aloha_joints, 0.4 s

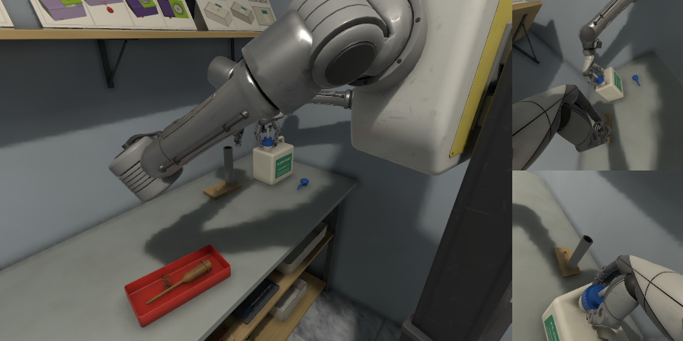R joints 48 34 -45 74 64 -54 -13, 759 -171 201, 0 0 -100, 67 74 0, 42, tips 14 21 134, 26 79 135, 7 80 135, -11 43 69. L joints 37 41 -43 128 42 -80 21, 564 99 332, 8 7 -99, -65 76 0, 7, tips 16 -33 134, 17 -66 136, 7 -47 72, -11 -44 64. Torso joints 916. Base. Camera -183 546 629, 74 -51 -44, -57 -82 0
[0.642, 0.709, -0.748, 2.241, 0.726, -1.402, 0.359, 0.07, 0.016, -0.033, 0.134, 0.017, -0.066, 0.136, 0.007, -0.047, 0.072, -0.011, -0.044, 0.064, 0.829, 0.588, -0.792, 1.293, 1.109, -0.947, -0.230, 0.40, 0.014, 0.021, 0.134, 0.026, 0.079, 0.135, 0.007, 0.080, 0.135, -0.011, 0.043, 0.069, 0.916, 0.000, 0.000, 0.000]

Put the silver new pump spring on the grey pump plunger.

[0.641, 0.710, -0.748, 2.241, 0.726, -1.401, 0.358, 0.00, 0.017, -0.035, 0.133, 0.017, -0.064, 0.135, 0.007, -0.047, 0.074, -0.011, -0.045, 0.066, 0.707, 0.461, -0.731, 1.399, 0.389, -1.136, 0.733, 0.26, 0.017, 0.053, 0.125, 0.024, 0.062, 0.131, 0.006, 0.064, 0.130, -0.011, 0.043, 0.064, 0.916, 0.000, 0.000, 0.000]
